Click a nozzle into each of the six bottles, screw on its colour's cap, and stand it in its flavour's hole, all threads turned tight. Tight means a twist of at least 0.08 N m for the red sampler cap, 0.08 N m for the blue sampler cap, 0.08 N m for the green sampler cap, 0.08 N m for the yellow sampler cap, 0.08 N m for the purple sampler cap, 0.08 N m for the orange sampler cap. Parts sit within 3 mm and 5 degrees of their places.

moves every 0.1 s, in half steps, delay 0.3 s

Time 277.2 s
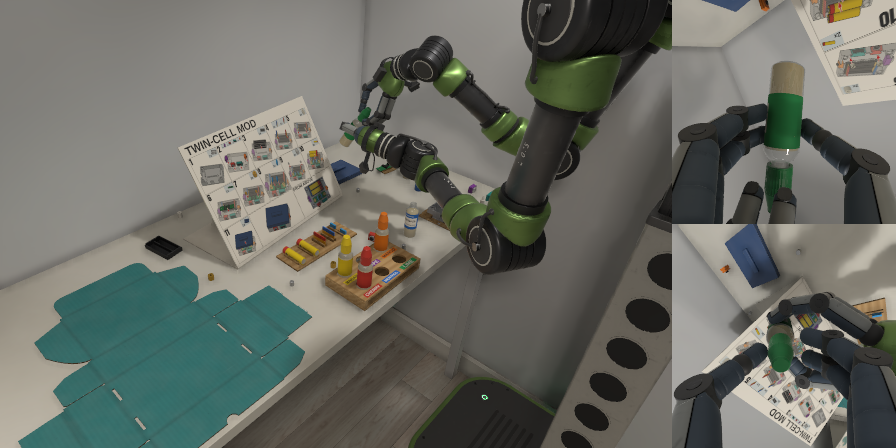C534 R518616543456588519543539419030t500476645i512523646m488523646e622617497 L512627546470518594411458480024t500521645i512479646m488480646e571621415

hold
hold
hold
hold
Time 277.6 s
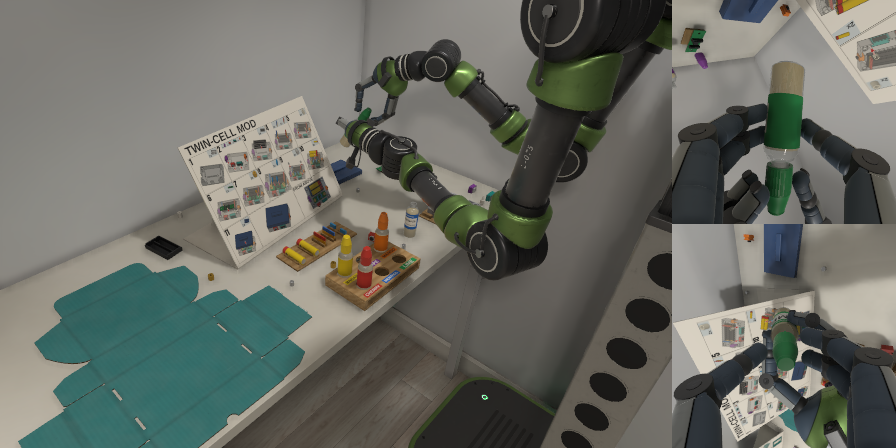C534 R518615544454587520572550452030t500476645i512523646m488524646e627618497 L512627546489527596412452503024t500521645i512479646m488480646e571621414

R500500497t500503500i500496500m500497500
R497500497499502501500t500510500i500490500m500490500
R497500497499504501500t500504499i500497499m500497499
Rt500501500i500498500m500499500
R501498499499504501500t500503501i500496501m500496501
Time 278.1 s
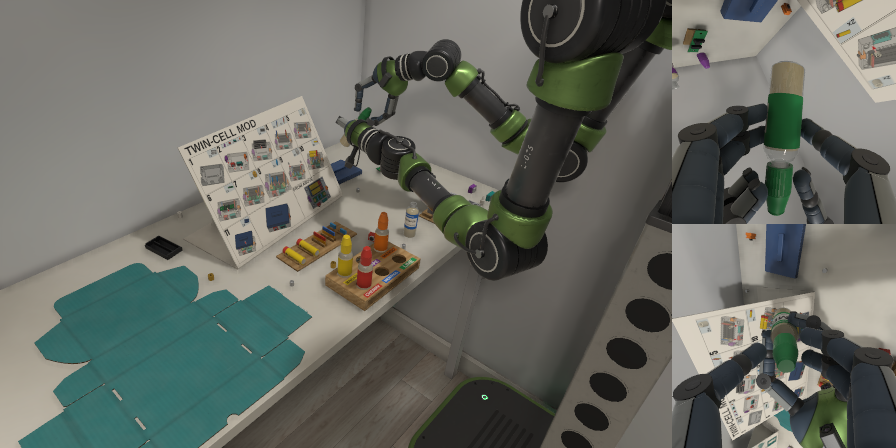C534 R518615544454587520574550454030t500475645i512523646m488523646e627618497 L512627546490527596412452504024t500521645i512479646m488480646e571621414

R501498499496508501500t500502501i500497501m500497501 L503498497500498500500
R504498499487524506500t500503500i500496500m500496500 L504500499506486497500
R503500500475546511500t500503499i500496499 L504500499513472494500
R503500500459578518500t500508497i500493497m500494498 L507500499523456490500
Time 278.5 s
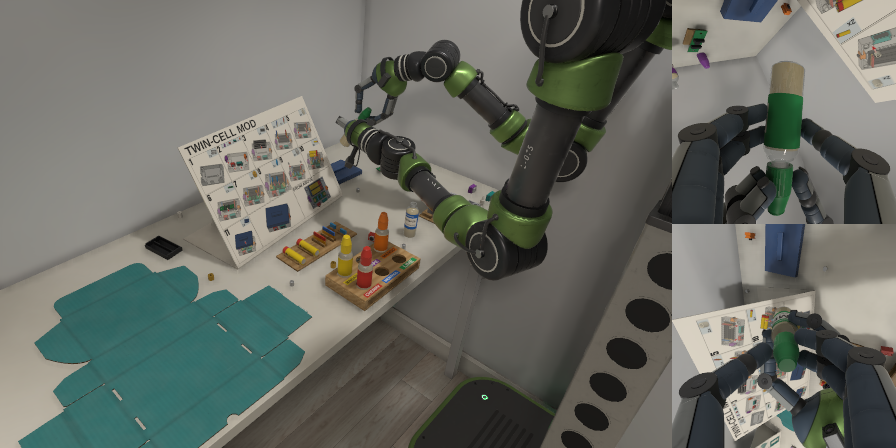C534 R518615544454587520572550452020t500480645i512518647m488519646e627618497 L512627546490527596412452504024t500521645i512479646m488480646e571621414

R503500500444606524500t500512495i500490496m500490496 L507500499532442487500
R503498500435626529500t500514494i500489495m500489495 L508498500538434485500
R504498502429636532500t500514494m500489496 L510500502539430484500
R503496500429640532500t500515493i500488495m500488495 L510500502539428484500
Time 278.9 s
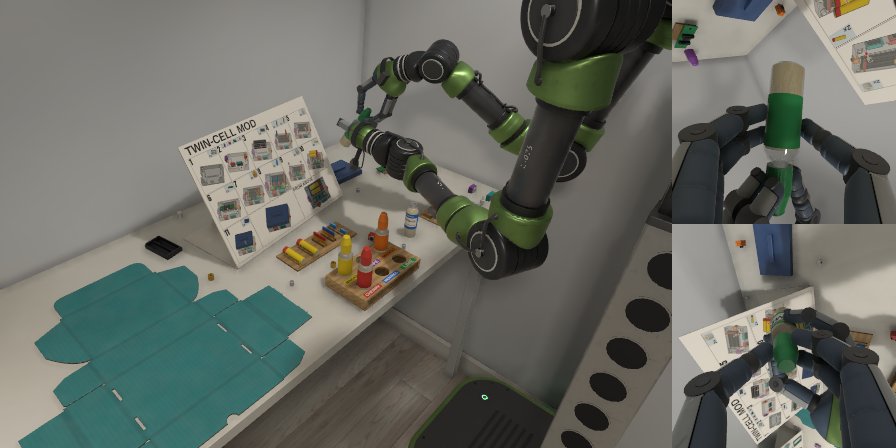C534 R518616544454587520560546434015t500483645i512515647m488516647e625618497 L512627546480523595411455492024t500521645i512479646m488480646e571621414

R504496502430638530500t500517492i500487494m500486494 L510500502538428485500
R503496500441620527500t500518492i500486494m500485494 L510498502532438487500
R504498502454596520500 L508498500525450489500
R504498499471560513500t500512495i500491496m500490496 L506498500515468492500
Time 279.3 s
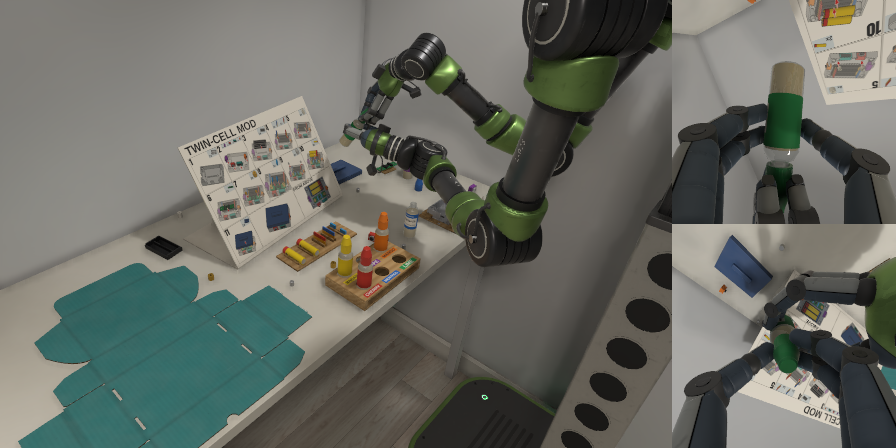C534 R518616544454587519496519402012t500485644i512513646m488515646e616614497 L512627546449508586417468454024t500521645i512479646m488480646e571620422

R504498499484532506500i500490496m500489496
Rt500514494i500489496m500487495
Rt500513495i500490496m500488496
Rt500511496i500491497m500490496
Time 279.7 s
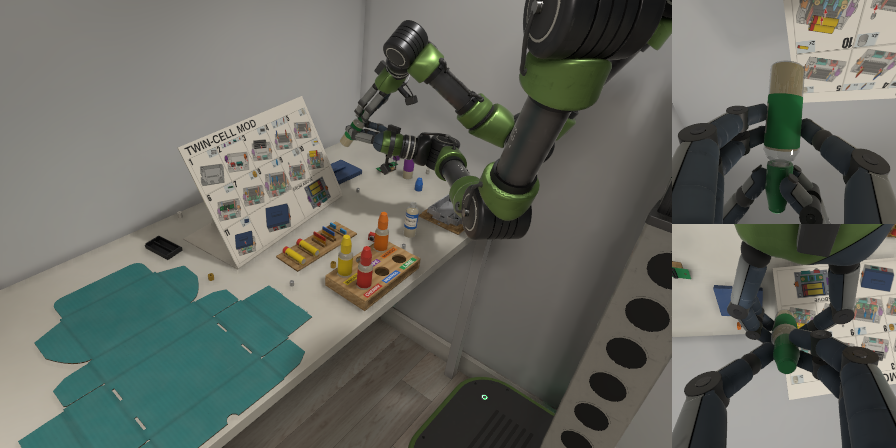C534 R518616544454586520444489418012t500485644i512513646m488515646e606610500 L512627546427500568433481428024t500521645i512479646m488480646e572617435

hold
hold
R501498499
L500498497
hold
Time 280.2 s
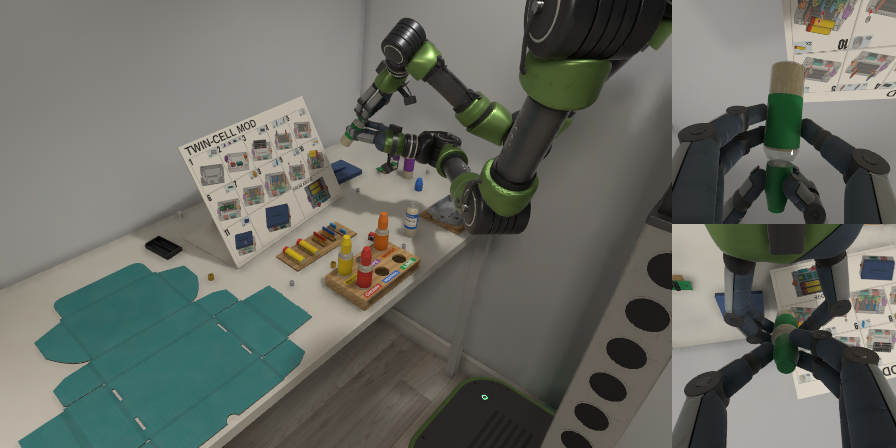C534 R519616544454586520440486422013t500484644i512514646m488515646e605609500 L513627546425500566435483426024t500521645i512479646m488480646e572617437

hold
R501498499501498499500t500506498i500495499m500495499
R501498499504494499500t500499500i500499500m500499500 L499500499500502500500
R501498499513474494500t500498500i500501500m500501500 L499498499494512503500
R501498499527450489500t500497500i500503500m500503500 L497498497487526506500
R501498499545418481500t500497500i500504500m500504500 L497496494477544510500
R501498499558392475500t500495500i500507500m500506500 L496496493470558514500
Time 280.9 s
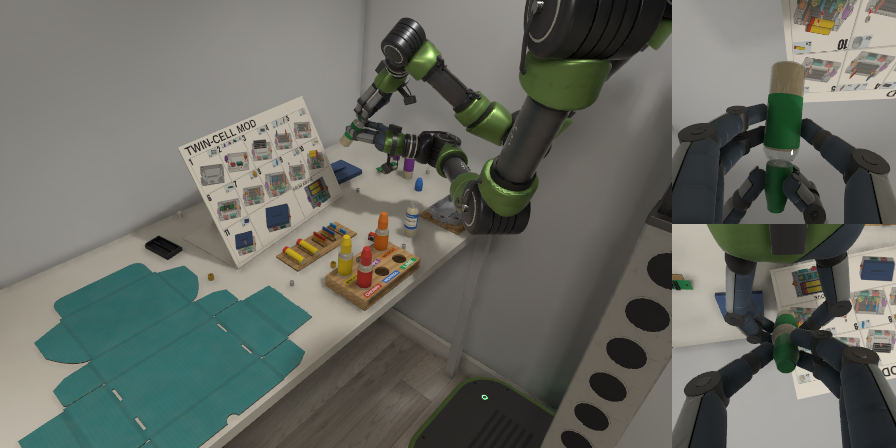C534 R518616544454587520440487421014t500484645i512514646m488515646e605609500 L512627546425500566435483426024t500521645i512479646m488480646e572617437

R503498497568374471500m500506500 L496494493465566515500
R503496497572366470500t500497501m500504500 L496496493464570517500t500482493i500518493m500517493
R501496499574362468500t500498501 L497496494464572517500
R501496499574364471500i500501500 L497496494464570517500
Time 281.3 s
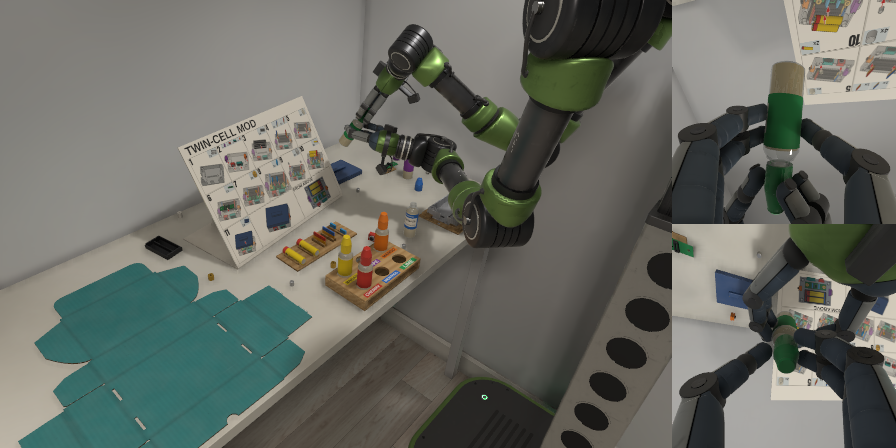C534 R518616544454587520471506404022t500479645i512519647m488519646e611612498 L512627546438505578424473441024t500521645i512479646m488480646e571619428

R501496501565384476500t500499500i500501500 L499496496468560515500
R501494501550408484500 L499494496477548513500
R501494501533442492500 L502494496487532509500
hold
